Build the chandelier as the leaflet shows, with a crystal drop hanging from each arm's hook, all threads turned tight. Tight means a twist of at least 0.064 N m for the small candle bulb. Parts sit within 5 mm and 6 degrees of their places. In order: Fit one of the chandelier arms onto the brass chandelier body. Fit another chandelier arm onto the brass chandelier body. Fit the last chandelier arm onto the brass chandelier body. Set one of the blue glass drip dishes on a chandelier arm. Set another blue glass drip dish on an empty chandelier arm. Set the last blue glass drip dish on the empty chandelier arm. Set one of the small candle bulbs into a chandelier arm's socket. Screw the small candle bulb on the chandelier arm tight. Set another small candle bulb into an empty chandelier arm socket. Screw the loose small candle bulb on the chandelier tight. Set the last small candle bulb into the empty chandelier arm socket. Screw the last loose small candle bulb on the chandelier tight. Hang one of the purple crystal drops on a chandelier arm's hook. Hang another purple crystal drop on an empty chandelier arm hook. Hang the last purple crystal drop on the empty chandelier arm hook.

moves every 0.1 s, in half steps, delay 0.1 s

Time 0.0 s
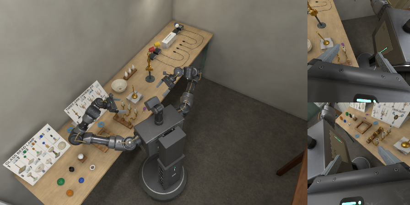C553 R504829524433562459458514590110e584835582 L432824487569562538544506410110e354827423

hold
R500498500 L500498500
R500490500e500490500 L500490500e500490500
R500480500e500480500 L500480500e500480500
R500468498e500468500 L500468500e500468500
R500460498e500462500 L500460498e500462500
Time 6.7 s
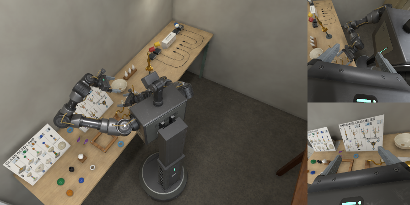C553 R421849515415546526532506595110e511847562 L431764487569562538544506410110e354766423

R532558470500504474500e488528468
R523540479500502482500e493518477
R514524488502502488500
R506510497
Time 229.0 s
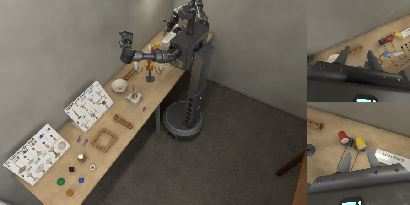C553 R516863763446584507503494600046e605780784 L423818655479580557594500535055e447759554

R501496492 B463498551
R501498496 B458498557
L504498499 B453497564
B450497568
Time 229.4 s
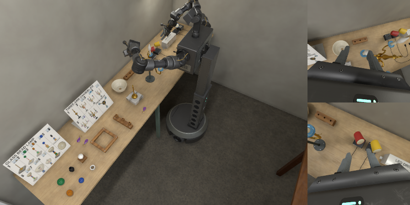C553 R509863739446584498486493599046e591780774 L436818616470580553586499550055e482759517

R504498499 L504496499 B446496575
L505496497 B443496577
B441496578
B440495581
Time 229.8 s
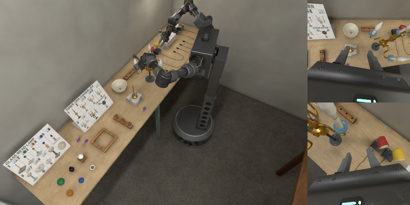C553 R506863711447584487467493594046e580780764 L459818576460579546575500566055e517759491

B441495582
B440495582
B441495578
B442495578
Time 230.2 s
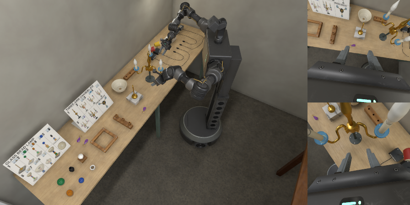C553 R510863676452584475445493583046e569780745 L498818534450579535556499583055e575760466

B445496574
B448496568
B453497563
B456497559
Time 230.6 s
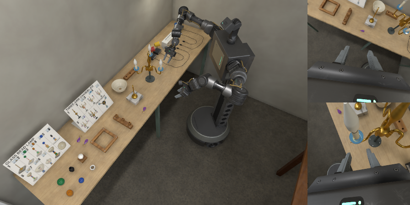C553 R522862645458584465428493569046e563780727 L543817504443579522536499593055e633760456

B462497552
L495502503 B467498545
R498502502 L496502501 B473498535
B479499526
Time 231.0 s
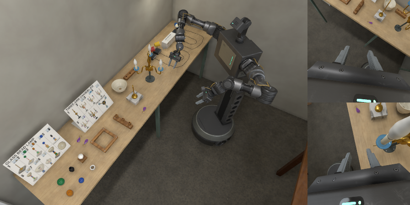C553 R534862626465584458417493556046e562780712 L578817490440579513520500598055e675760457

R495502503 L492500503 B485499519
B492499511
R495502503 B499499505
B505499504
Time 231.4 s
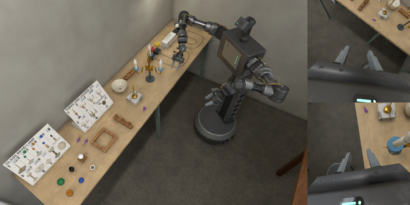C553 R540862620467584456414493551046e563780708 L591817487440579509514500599055e690759459

B511499508
R496502497 B517499513
B523500518
L496502497 B529500522
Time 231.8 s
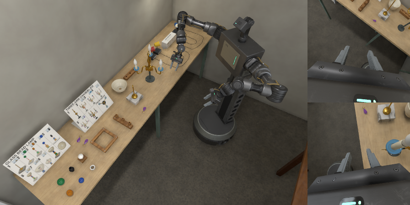C553 R536863618467584456414493550046e559780706 L587817485440579509514500599055e687759458

R499500496 L498502498 B535500523
R497502495 B540501525
B545501530
B550502531
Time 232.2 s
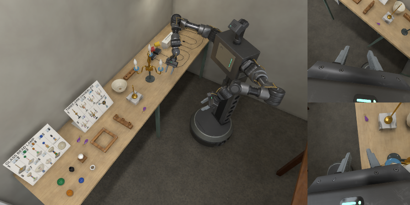C553 R523862605470584454411493546046e541780694 L581817475439579506509500600055e681759452

L499502496 B555502532
B558502533
B562503534
B565503535
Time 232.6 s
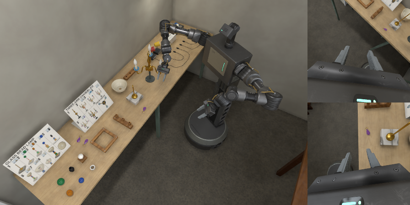C553 R503863582474584452408493539046e514780672 L572817457439579501501500600055e674759442

B568503535
B570504535
B572504536
L502500498 B574504535
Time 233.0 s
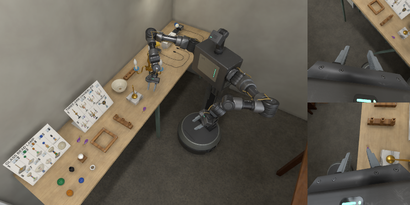C553 R481863550479584449404493529046e482780641 L562818433440579494490500600055e666759430

B575503533
B574503534
B575503534
B573504535
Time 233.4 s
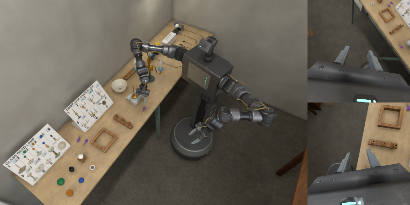C553 R461863514485584448402493518046e452780604 L554818406440579488480500598055e657759414

B572503533
B570503531
B569503530
B567503531
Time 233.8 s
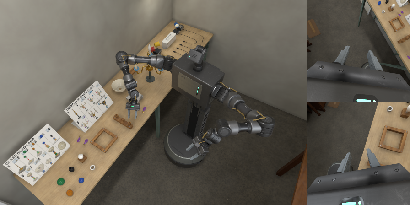C553 R443863472491584446400493506046e421780556 L548818376442579481468500595055e649759395

B563502528
B559502526
B555502525
B551502524
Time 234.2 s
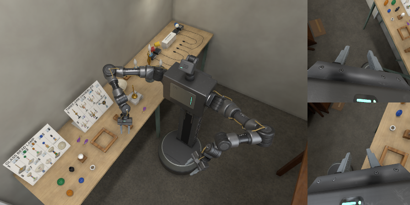C553 R433863443495584446400493498046e407780530 L546818355444580477461500592055e646759384

B547502521
B541501518
L500498502 B535501514
R499498504 B530501512
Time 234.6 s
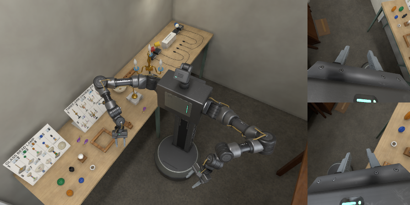C553 R428863416499584446401493491046e395780502 L546818337446580473454500589055e644759373

B525501509
B519501506
R501498504 B513501503
B507501502
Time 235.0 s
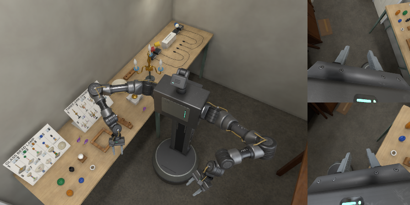C553 R425863402501584446401493488046e389780487 L546818328447580471451500587055e642759367

B504501499
B507501494
B514500485
B523500473
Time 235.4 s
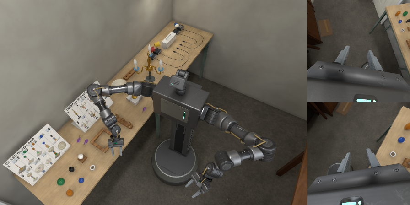C553 R423862401501584445401493488046e388780485 L544817326447579471451500587055e640759364

L491506491 B531499463
R491506493 B539499453
L489504494 B545498443
R495502503 B552497436
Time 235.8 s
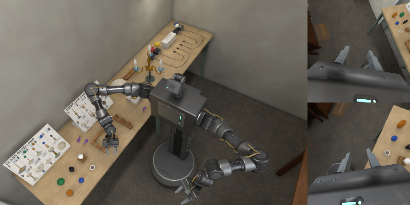C553 R407863401495584446400493498046e379780490 L520818314444579476461500592055e615759338

L494498503 B557496431
B561495427
R496502499 B565494423
B568494423
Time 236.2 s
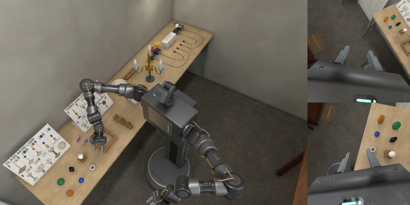C553 R379862410484584448402493518046e369780503 L472818302440579488480500598055e568759306

B572494422
B572493421
B572493420
R499500506 B572493423
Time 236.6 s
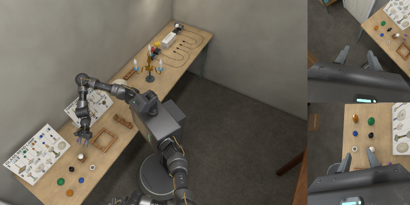C553 R348863427472584453409493541046e360780520 L412818300439579503504499600055e505759281

B570494428
B567494430
B563495434
B559495439
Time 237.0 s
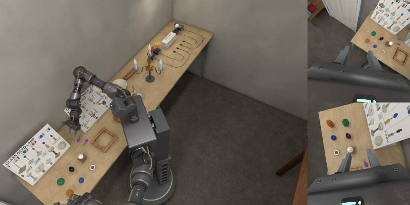C553 R324863446464584459419493558046e356780532 L362818309441580515523499597055e459759272

B554496444
R504498501 B549496450
L506498501 B542497457
B534497466
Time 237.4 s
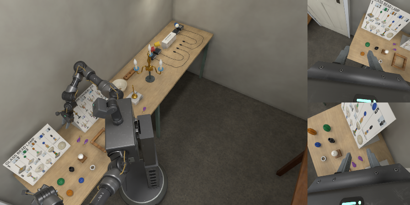C553 R307863467457584466431493572046e353780546 L319818326445580525540500591055e408759272

B527498474
B520498483
R505496497 L509496495 B511498493
B504499501
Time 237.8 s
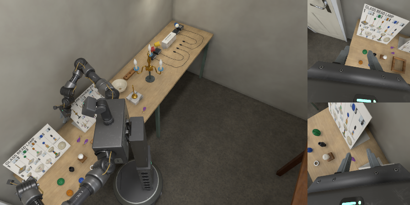C553 R299863480454584470438494578046e353780553 L298818337447580530549500587055e382759275

B500499511
B499499518
B499499519
hold
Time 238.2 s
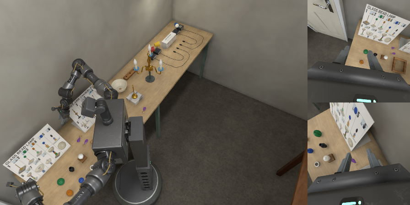C553 R296863473455584469435493575046e345780549 L302818331446579528545500589055e388759272

hold
L497500506
hold
hold
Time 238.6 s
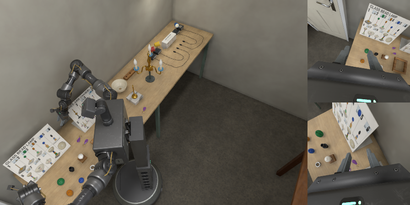C553 R296863473455584468434493575046e345780549 L302818330446579527545500589055e388759272

hold
hold
hold
hold
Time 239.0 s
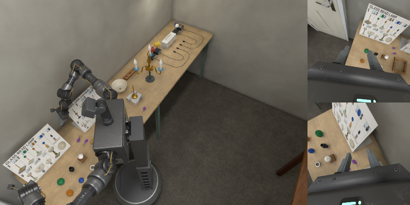C553 R296863472455584468434493575046e345780549 L302818330446579527545500589055e388759273

hold
hold
R507518505502492498500 B500500500
R513540510503484496500
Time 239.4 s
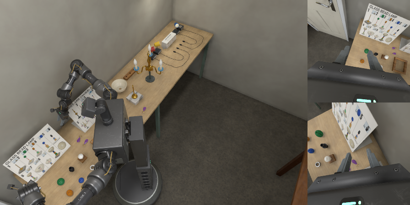C553 R296863473456584468434493575046e346781549 L302818330446579527545500589055e388759273

R520568519503474494500
R525584526505466493500
R528596530507462493500
R530598530505460493500e503544506
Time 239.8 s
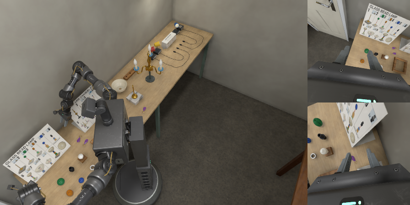C553 R299875475464586464423494563046e347788552 L302818330446579527545500589055e388759273

R532600529505460493500e504550503 Le500500500
R531598526507460493500e502558500
R531598526507460491500e497554494
R529600526505462491500e486546482
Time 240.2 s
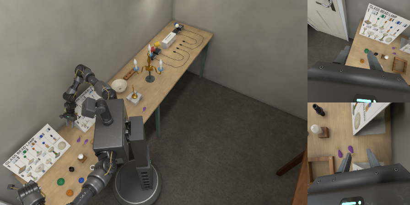C553 R306895481479589460408496539046e348798553 L302818330446579527545500589055e388759273

R520598517505470495500e479546473
R514598504505482497500e476552466
R505578495500492498500e480544469
R501556492e489536478
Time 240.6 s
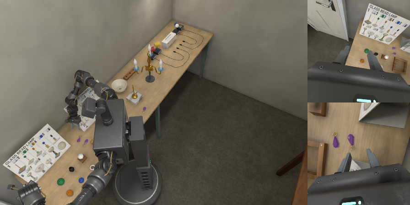C553 R310917484492592461402499518046e343810546 L302818330446579527545500589055e388759272

R499530494
R498514498
hold
hold
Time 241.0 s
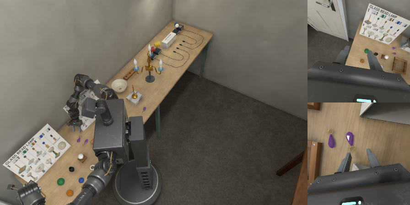C553 R310922483493592460402500518046e343813545 L303818330446579527545500589055e388759273

hold
R503506480495498503500
R507508461491498505500
R511500449485500504500
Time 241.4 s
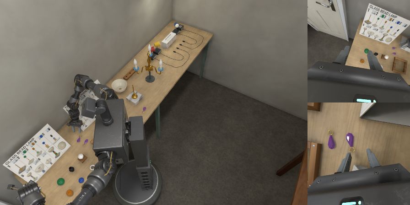C553 R311923480491590458401498517046e342815544 L302818330446579527545500589055e388759273

R509488451480504501500
R514492457480504499500
R515502466484502500500
R513506480
